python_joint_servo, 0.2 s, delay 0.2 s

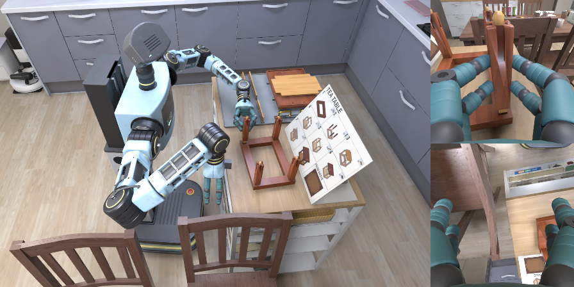R joints 1 98 31 123 -65 111 130, 326 -346 237, 0 0 -100, 0 100 0, 112, tips 19 -66 131, 19 66 131, -19 66 131, -19 -66 131. L joints 51 60 -68 110 152 -39 0, 437 39 121, 5 -99 -14, -100 -5 -2, 18, tips 19 15 130, 19 -19 131, -19 -17 131, -19 17 131. Torso joints 617. Base. Camera 369 -906 1076, -5 66 -75, 100 7 0
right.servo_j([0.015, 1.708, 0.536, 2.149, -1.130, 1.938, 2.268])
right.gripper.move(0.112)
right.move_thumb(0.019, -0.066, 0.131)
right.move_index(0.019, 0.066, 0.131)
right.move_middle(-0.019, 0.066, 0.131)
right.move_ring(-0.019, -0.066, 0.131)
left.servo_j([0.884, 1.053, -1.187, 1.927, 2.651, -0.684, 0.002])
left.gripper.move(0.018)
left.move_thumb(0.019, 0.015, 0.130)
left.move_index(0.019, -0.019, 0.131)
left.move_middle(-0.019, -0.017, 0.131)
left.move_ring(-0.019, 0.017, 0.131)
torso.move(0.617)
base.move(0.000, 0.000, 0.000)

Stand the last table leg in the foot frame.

right.servo_j([0.014, 1.708, 0.535, 2.149, -1.131, 1.937, 2.268])
left.servo_j([0.799, 1.054, -1.122, 1.947, 2.600, -0.649, 0.007])
left.gripper.move(0.003)
left.move_thumb(0.018, -0.007, 0.120)
left.move_index(0.019, 0.020, 0.107)
left.move_middle(-0.019, 0.020, 0.107)
left.move_ring(-0.019, -0.020, 0.107)
